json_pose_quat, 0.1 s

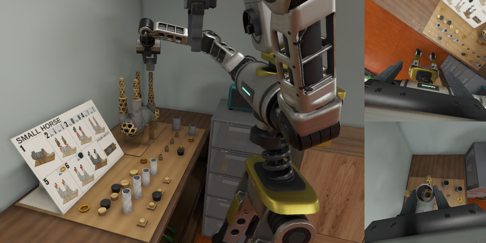R 424 -608 418, -3 -62 -79, -100 5 0, 40. L 274 56 582, 0 0 -100, 0 -100 0, 110. Base. Camera 333 674 648, -6 -92 -40, -100 5 3
{"right": {"position": [0.424, -0.608, 0.418], "rotation": [0.236, 0.653, -0.684, 0.224], "gripper": 0.040}, "left": {"position": [0.274, 0.056, 0.582], "rotation": [0.001, 1.000, 0.000, 0.000], "gripper": 0.110}, "base": [0.000, 0.000, 0.000]}

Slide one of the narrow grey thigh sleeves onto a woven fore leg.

{"right": {"position": [0.424, -0.608, 0.407], "gripper": 0.037}}
